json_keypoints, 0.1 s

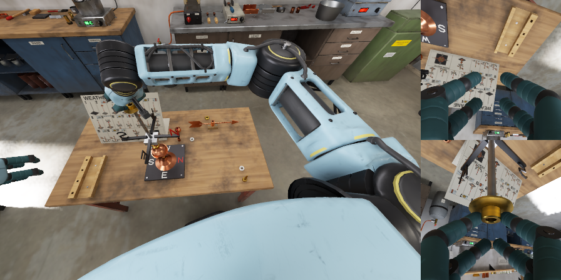R 545 114 470, 60 29 -75, -44 90 0, 19, tips 19 -17 131, 19 18 131, -19 10 129, -19 -7 129. L 434 422 397, 50 0 -87, -1 100 0, 21, tips 19 19 131, 19 -19 131, -19 -19 131, -19 19 131. Base. Camera 119 -21 782, 51 -18 -84, -34 -94 0
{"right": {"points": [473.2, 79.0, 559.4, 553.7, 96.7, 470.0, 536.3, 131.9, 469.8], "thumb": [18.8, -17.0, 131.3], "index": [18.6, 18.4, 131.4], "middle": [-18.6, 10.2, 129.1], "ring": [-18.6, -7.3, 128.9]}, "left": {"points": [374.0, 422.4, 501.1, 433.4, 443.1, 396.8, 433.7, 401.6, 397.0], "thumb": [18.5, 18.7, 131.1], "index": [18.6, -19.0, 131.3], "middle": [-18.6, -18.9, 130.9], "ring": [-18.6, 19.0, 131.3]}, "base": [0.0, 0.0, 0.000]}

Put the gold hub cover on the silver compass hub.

{"right": {"points": [472.9, 78.8, 535.7, 549.9, 103.4, 446.2, 539.3, 124.7, 446.2], "thumb": [18.8, -12.6, 130.1], "index": [18.6, 9.8, 128.6], "middle": [-18.6, 10.1, 128.7], "ring": [-18.6, -7.5, 128.5]}, "left": {"points": [374.0, 422.3, 501.1, 433.4, 443.0, 396.9, 433.7, 401.6, 397.0], "index": [18.6, -19.4, 131.4], "middle": [-18.6, -19.6, 130.9], "ring": [-18.6, 18.8, 131.2]}, "base": [0.1, 0.0, 0.000]}
